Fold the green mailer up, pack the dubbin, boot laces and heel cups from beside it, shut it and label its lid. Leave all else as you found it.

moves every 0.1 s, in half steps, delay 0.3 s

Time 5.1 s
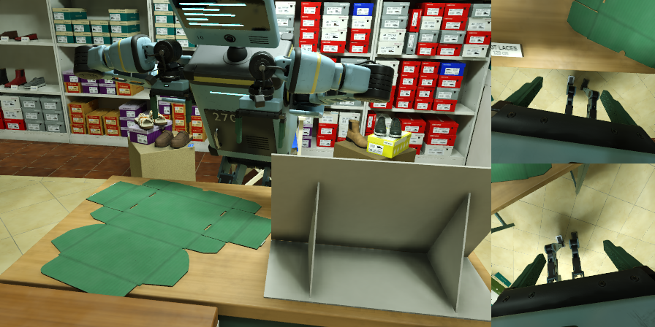C522 R441591561501600501405501530110e368548586 L511593512500600501404500529110e588549518

hold
R500494500 L500494500e497508496
R500482500e502502491 L500482500e497514494
R500468500498500500500e504500489 L500466500498500500500e493506493
R500456500e504486491 L500454500e491496496
R500444502e507472495 L500444500e489486498
R500446502e506468499 L500446500e492478502
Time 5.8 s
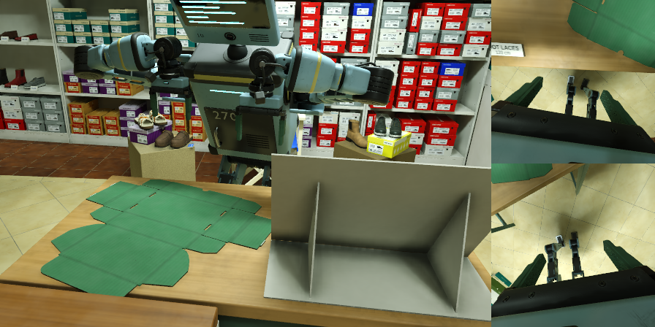C522 R441588561501600500405501530110e369548585 L511590512500600500404500529110e587550517

R500454500e504466501 L500454500500500500500e493474504
R500454500e507464503 L500452500498500500500e493472505
R500456500498500500500e505464505 L500456500e495470507
R500458500e505466507 L500458500e493472507
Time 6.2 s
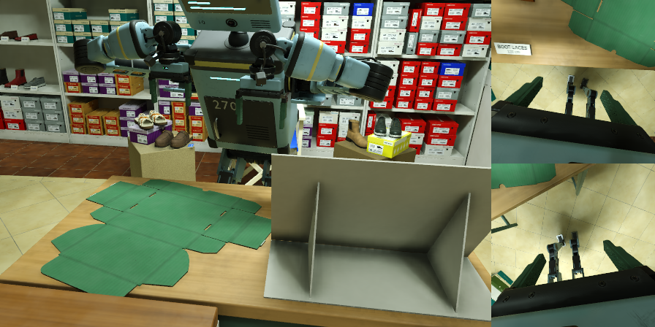C522 R441576562501600500405501530110e370543584 L511578512499600500404500529110e585547517

R500462500e507470507 L500462500e493478507
R500472498502500500500e505478507 L500476500502500500500e494486509
R500490498504500499500e505494505 L500494498e493502507
R500502498e502506500 L500504498502500500500e494510503
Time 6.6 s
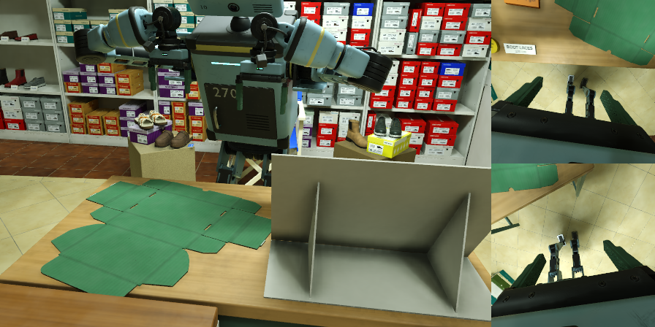C522 R441566562500600499405501530110e371535586 L511568512499600499404500529110e584541518

Le496510499
hold
hold
hold
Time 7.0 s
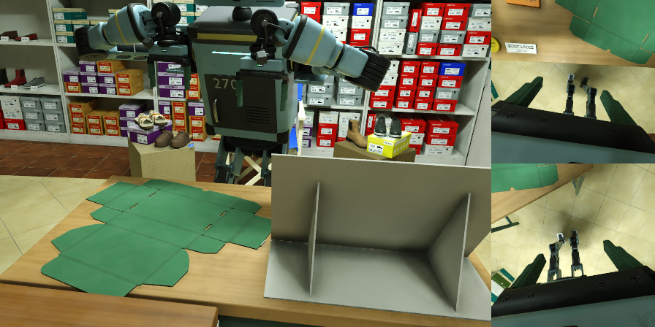C522 R441565561501600501405501530110e372533587 L511567512500600501404500529110e583540519

B504499502
B515495506
B528490511
B541486515
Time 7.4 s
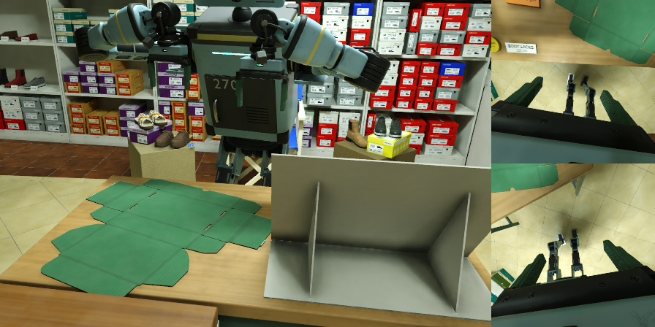C522 R441564561501600501405501530110e372534586 L511566512500600501404499529110e582541519

B550483519
B554481521
B553482521
B549483519
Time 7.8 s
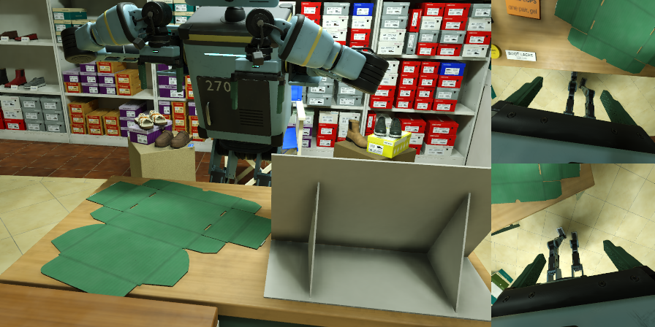C522 R435564548501600500404500526110e367533573 L507566501499600500403499525110e579541512

B541486516
B529490511
B515495506
hold
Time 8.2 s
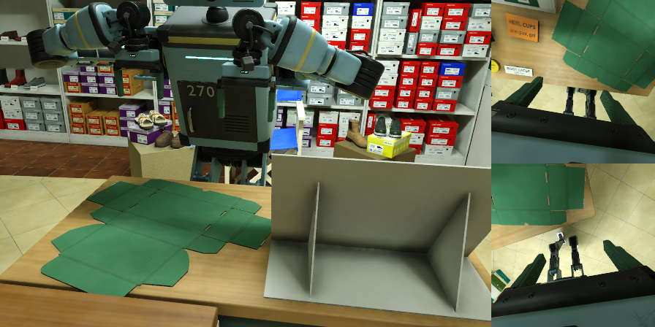C522 R425564523501600501402501520110e356533544 L501567481500600501402500519110e572541497

hold
hold
hold
hold
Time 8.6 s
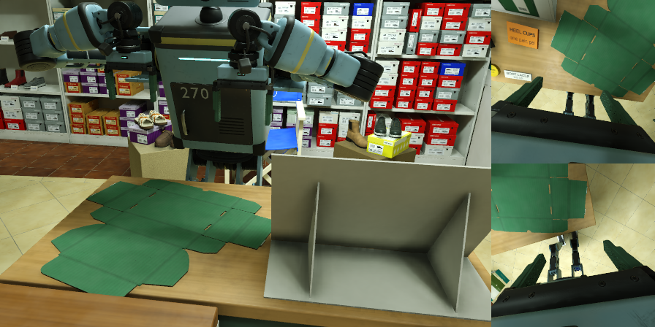C522 R424564517501600501402501519110e353533534 L500566476500600501402500518110e570541491

hold
hold
hold
hold
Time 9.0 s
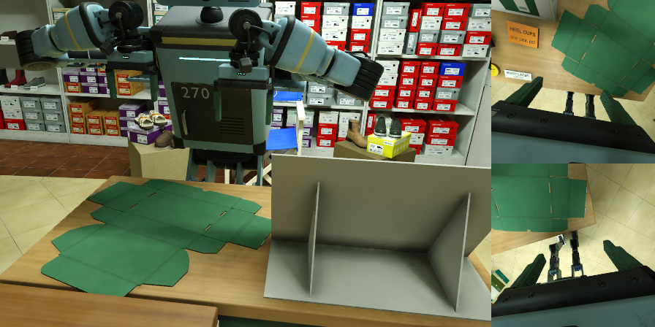C522 R424564517501600501402501519110e353533534 L500566476500600501402500518110e570541492

hold
R485532454509492506460e504490499 L483540467507516493460e480486492
R468564412519488513460e511476492 L469578435513530483460e454470485
R462584401520494510460e515494485 L470594418517530484460e444470483
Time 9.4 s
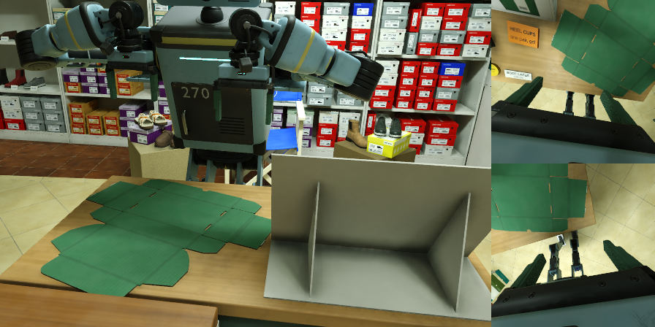C522 R424564517501600501402501519110e353533534 L500566476500600500402500518110e570541492

R466592409517502503463e516524478 L478590419517524491460e438494484
R471592416507514496500 L483584422515516501469e444524486
R478588417496524491500 L481578422512508510500e449538490
R480582410485530487500 L477572415503502518500
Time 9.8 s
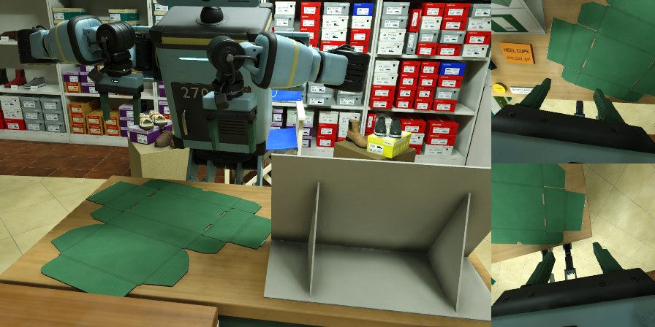C522 R418579500494599513401492513065e355531532 L495583463510599510407506536074e561536489

R481580406478530484500 L472570412494500522500
R481578406475526487500 L472568412484500523500
R479580416476522491500 L474570420478502521500
R488584449483514495500 L484576448484502513500
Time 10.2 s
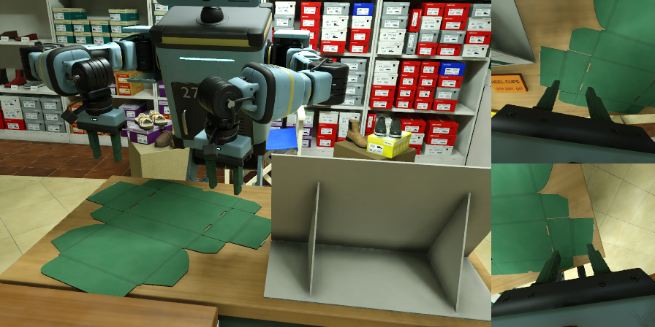C522 R413598481503599510405500531050e357541530 L491599445502599516409495541051e549543486

R497584482 L494582481
R502568498 L500568498
R502546500 L500546500
R500522500 L500522500
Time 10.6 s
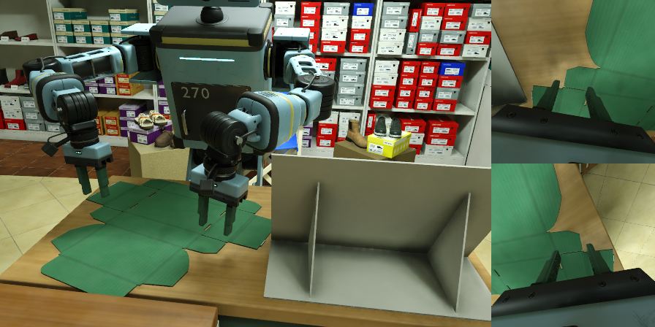C522 R410616467510599496410510543050e358551530 L487616431491599506410489543051e542552486

L500508500
R500500500
hold
hold
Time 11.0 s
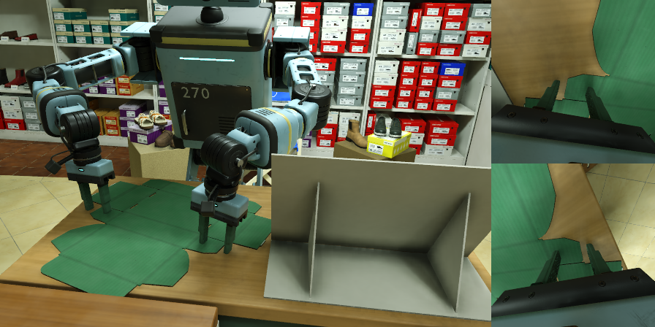C522 R410624467510599496410511543050e359557530 L487624431491599505410489543051e541558487

hold
R499506504 L502504502
R501512506 L501508504
R512510500500500502500 L490506510
R525508491 L478506514500500498500
R527506491 L478506512
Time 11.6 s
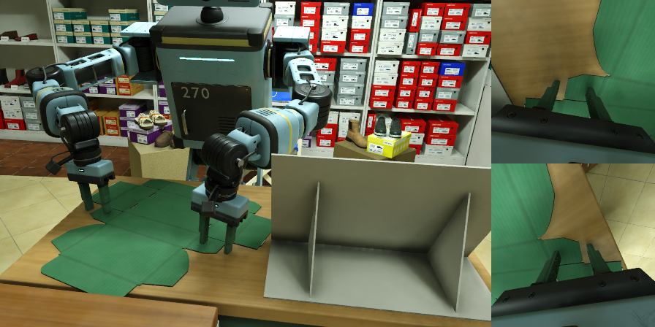C522 R410625468510599495410511543050e359557530 L487624431490599505410489543050e541558487

R519504492 L483502509
R511494496499500494500 L489492506503500504500
R511480496496500491500 L491480504504500507500
R513466493494498489500 L489466504504500511500
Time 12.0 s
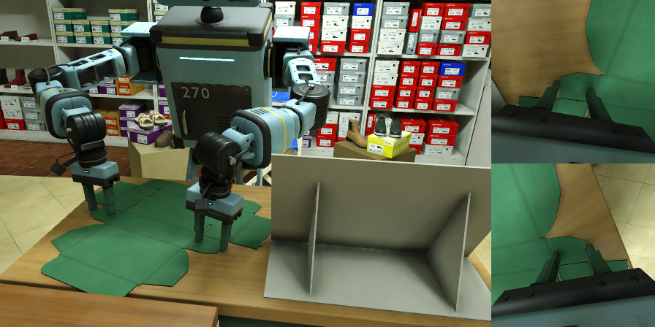C522 R413625467507600496410508543051e361557528 L484625433492600504410491543051e540558487

R513464495494498489500 L489464506504500511500
R500486502496500491500 L498486502504500509500
R487510507496500493500 L513512493505500507500
R485528505 L515528491
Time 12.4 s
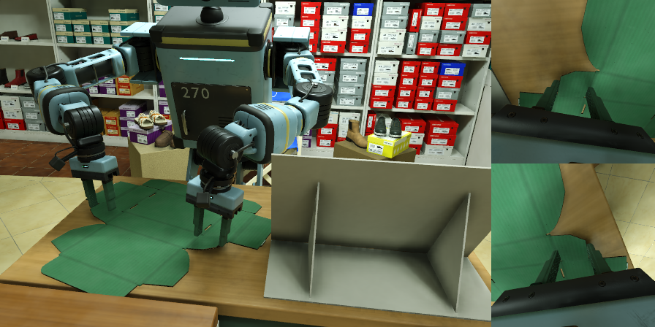C522 R414621466512599494410513542051e360557529 L484620433488599505410487542052e542557487

R492530502 L505530495
R506520497 L493522505
R517504493500500498500 L485504509500500502500
R519486492496500491500e498494500 L485486507504502509500e506492499
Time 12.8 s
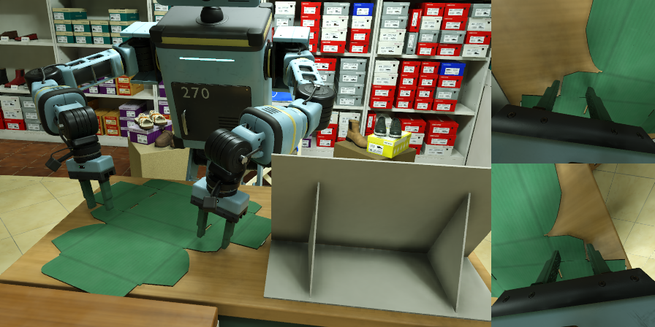C522 R412623467516599493411517542050e357558532 L485622432484598508411483542051e543558487

R515468493490500482500 L487468505507500517500
R520456490488498478500 L479456508511500522500
R526458489487498476500 L472456516511502524500
R534462485487500476500 L465464519511502524500
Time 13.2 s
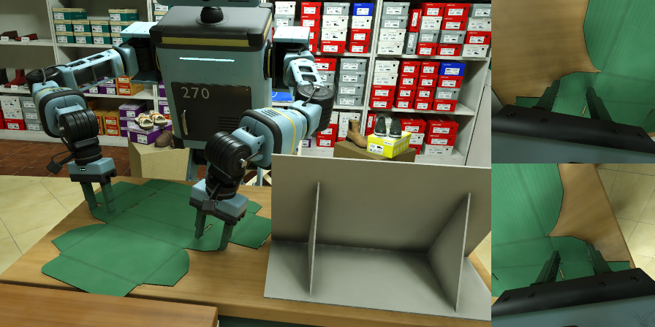C522 R414623467519598491412521542052e358559532 L484622433481598509412479542052e543559487

R536474485489500478463 L467476517512502520463
R520498488497498484500 L481498506511502512500
R505522493502496491500 L492522500507502503500
R501536494505496495500 L495536497506502499500
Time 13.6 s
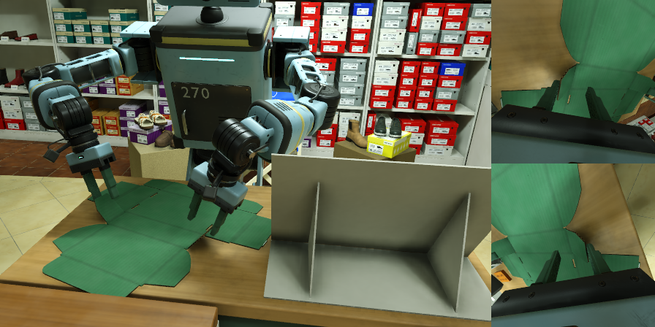C522 R419614464534593484416538540050e354558535 L479613436466592516416462540051e545558487

R499536494504498497500 L495534497506502499500
R500520498 L498522498
R500506500
R500500500500500500500
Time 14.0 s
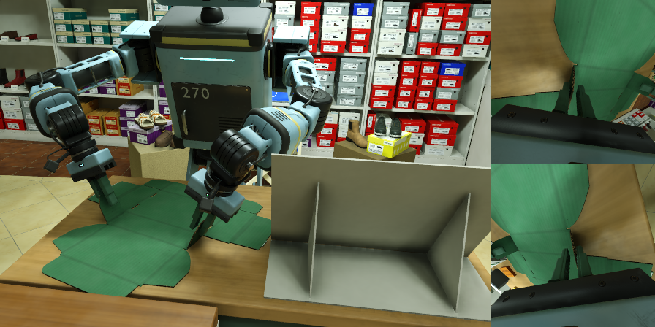C522 R420619463540591486418542538014e356561534 L477618436463590522418458539014e540560487

R500500500502500500486 L502500500500500498486
hold
hold
hold
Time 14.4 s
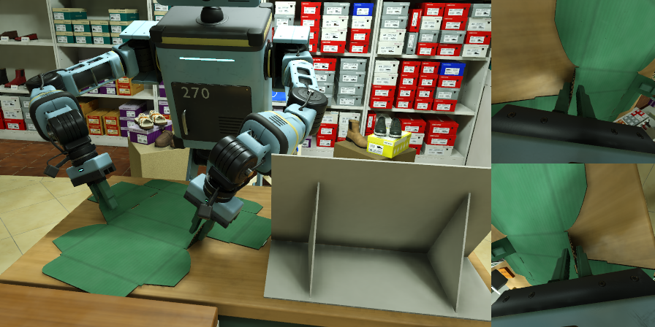C522 R420621463540590487418542539013e356563534 L477620436464590523418458539014e538561488

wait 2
R506502499500494502504 L512500510500494500504
R514502497500486502500 L526500519500488500500
R524502497500482500500 L538500529500484502500
R526502497500480500500e520496480 L543500534500482502500e591504515
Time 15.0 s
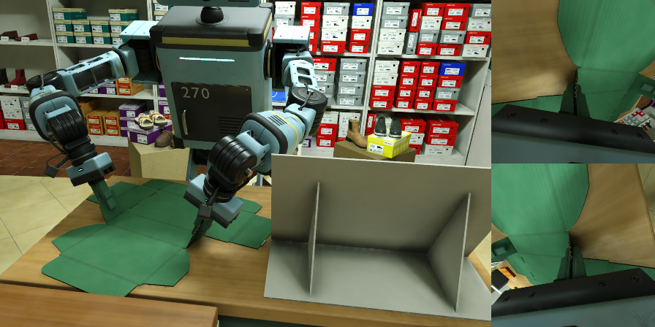C522 R420620463541590487418543539002e356563534 L477620435464591523418458539002e538561488

R530502496500478502500 L544500538500480500500
R530502496500478502500 L545500542500478498500
R532502498500478500500 L545502542500478500500
R530502498500478500500 L543500541500480500500
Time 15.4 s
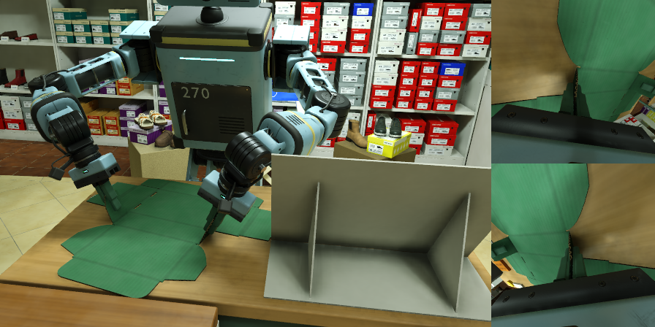C522 R424620462543590492414543529002e360563531 L484620442461590518414457529002e555563490

R526502499500482502500 L536500536500484500500
R522502500494484501500 L528498529496488501500
R512496510474486501500 L519494525477498507500
R502490520451484499500 L509488525454510513500
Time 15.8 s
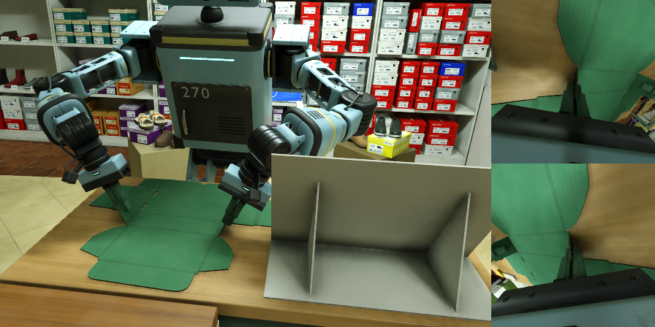C522 R431620461543590499411543514002e366563526 L493620451459591512410458514002e572563496

R497492525442482495500 L507488525445518519500e571496549
R497494525441478491500e436514570 L507492523445522521500
R496498521443472491504 L508496519449528520504
R494502520448468494500 L507498517451534518500
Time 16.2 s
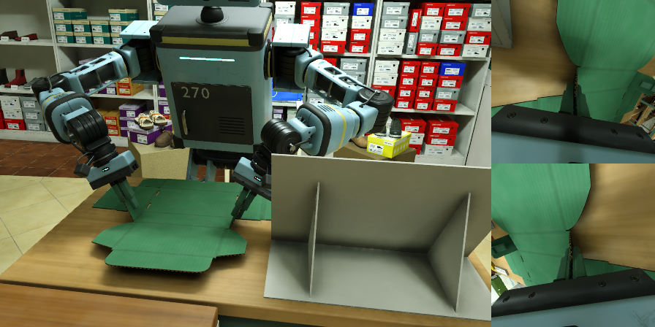C522 R434619463544589486410544497003e362564530 L497619457454588494412456519003e585563504

R494506520455464497504 L509502517456538515504
R493510518459460500504 L509506515462542512504
R491514514466458505504 L508508511466544505504
R490516510473454509504 L509512506471546496504
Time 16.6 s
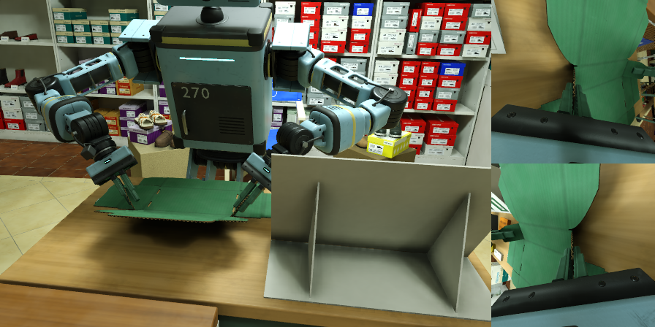C522 R434617467558572461419545463005e350568544 L498617461437572472426456551006e598564516

R490518510477452517504 L511514506473548489504
R488522511474450525504 L513518506470550483504e491516498
R485524509472448532504 L515520503465554476504
R483526507469446537504 L516522501462554471504
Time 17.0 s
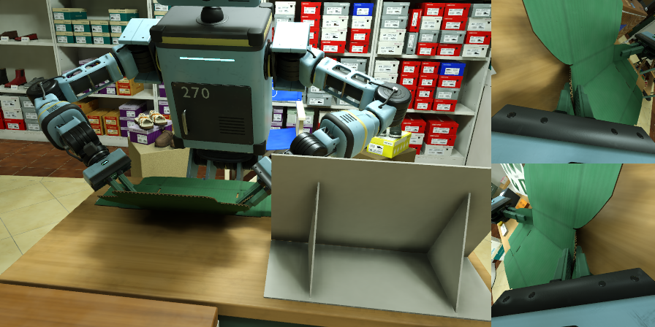C522 R433618470571559462436533431011e347572550 L499617463423559475449467579011e602564521

R482526502465448541504 L517524495459554469504
R480524494461454540504e504482479 L515520491453548470504
R490508492457460531504 L504506491451540481504
R493502497467476519504 L502502498466526490504
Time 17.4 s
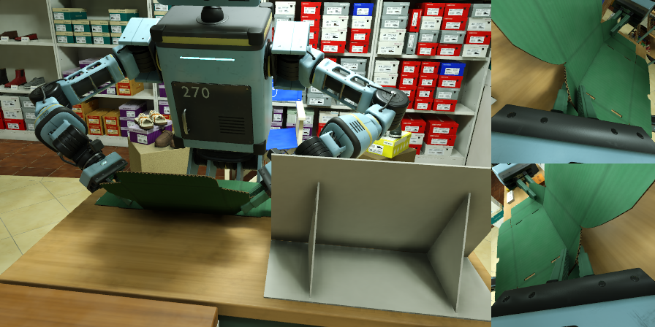C522 R432619472576560474461509408014e349574549 L500618465422561487477491597014e600567521

R498498500485492507504 L500498500485510497504
R500500500496498503504 L500500500498502498504
R502502500500500502504 L498502500500500500504
hold
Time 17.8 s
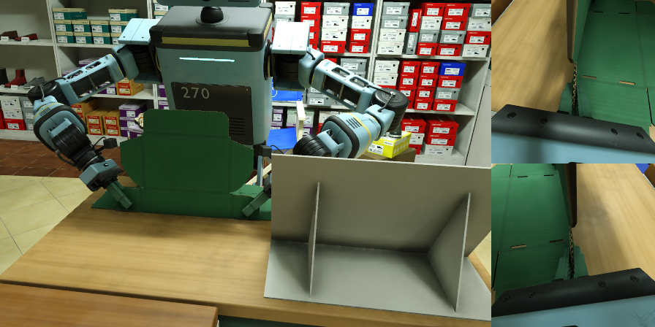C522 R430622471568569476490477403006e350572547 L502621463429569489507523597006e599567519

hold
R500500500500500500500 L500500500
hold
hold
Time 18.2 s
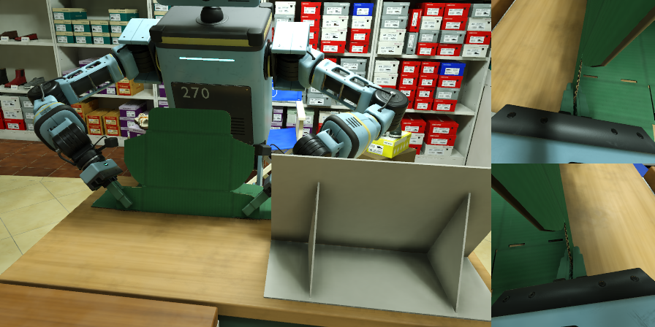C522 R430622471568569476490475404002e350572547 L502621464429569488508525597003e599567519

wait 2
R500500500481490508500 L500502500481510498500
R500502500464480513500 L500502500462518495500
R502502502455478519500 L500502502452522493500
R502500502449476522500 L498500502445524490500
R502500502448476527500 L498498502444524486500
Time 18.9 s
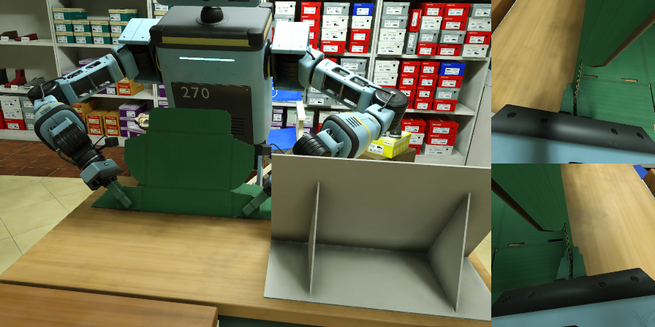C522 R430621471568569474494470405002e349572547 L502621463429569487511530595003e600567519

R502500502451476530500 L496498503447526482500
R504498499456474535500 L496498501450526475500
R504496499461472540500 L494494499453526470500
R506494499466474545500 L494494499459526465500
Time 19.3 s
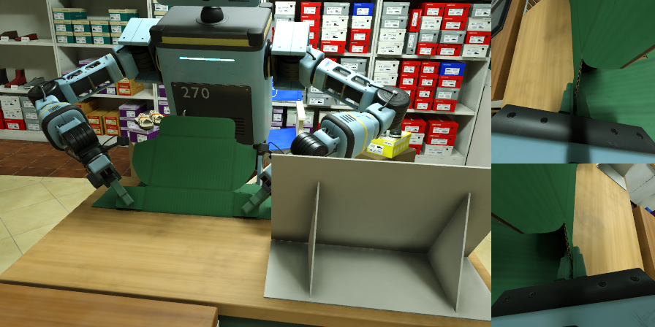C522 R430621471564566461517438423002e347573551 L502620464430566473530562573003e602566523

R508494498471476549500 L492494502460524461500
R508496500469480549500 L493496504459520459500
R509500502465484548500 L491500504455516460500
R511502506461486549500 L491502506450514463500
